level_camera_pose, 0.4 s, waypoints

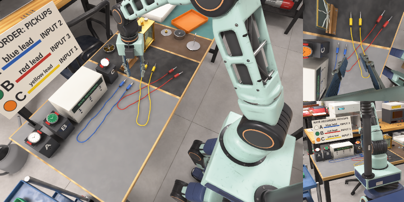R -89 615 564, 1 100 0, 100 -1 -5, 48. Base. Camera 745, -2 83 55, 100 3 0
R478654391501600500600499495048 B500500500

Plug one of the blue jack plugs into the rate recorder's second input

R466673393500600501587500450048
